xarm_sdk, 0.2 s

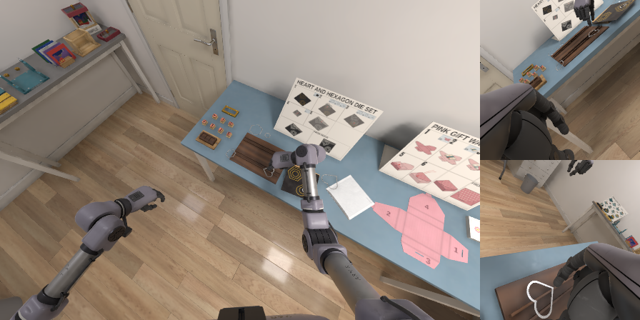R 508 -199 66, 15 4 -99, 4 100 5, 28, tips 15 17 124, 23 76 126, 5 43 74, -11 40 66, -27 37 60. L 351 340 138, 0 0 -100, -76 64 0, 9, tips 15 -29 124, 22 -63 126, 5 -43 74, -11 -40 66, -27 -37 59. Base. Head -3 66. Camera 220 -3 831, 41 -2 -91, -5 -100 0
right.set_servo_cartesian([508.4, -199.3, 66.1, 177.1, 8.7, 177.0])
right.set_gripper_position(246)
right.move_thumb(14.9, 16.9, 124.4)
right.move_index(23.1, 76.0, 125.7)
right.move_middle(5.0, 43.4, 74.0)
right.move_ring(-11.3, 40.0, 66.3)
right.move_little(-27.0, 37.4, 59.7)
left.set_servo_cartesian([350.7, 339.7, 137.5, -179.9, 0.2, -130.1])
left.set_gripper_position(83)
left.move_thumb(14.6, -29.0, 124.1)
left.move_index(21.9, -63.4, 125.8)
left.move_middle(5.0, -43.5, 74.2)
left.move_ring(-11.3, -39.9, 66.2)
left.move_little(-27.0, -37.2, 59.3)
base.move(0.0, 0.0, 0.0)
head.move(-3.0, 65.9)

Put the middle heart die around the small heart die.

right.set_servo_cartesian([521.1, -178.0, 57.8, 178.2, 9.8, 188.0])
right.set_gripper_position(247)
right.move_thumb(15.1, 17.0, 124.3)
right.move_index(23.2, 75.6, 125.6)
right.move_middle(5.0, 43.0, 74.2)
right.move_little(-27.0, 37.4, 59.9)
left.set_servo_cartesian([350.3, 339.4, 137.3, -179.9, 0.1, -130.1])
left.move_thumb(14.7, -29.0, 124.1)
left.move_index(21.7, -63.5, 125.8)
left.move_middle(5.0, -43.1, 74.2)
left.move_ring(-11.5, -39.9, 66.2)
left.move_little(-26.6, -37.8, 58.6)
head.move(-3.1, 65.9)
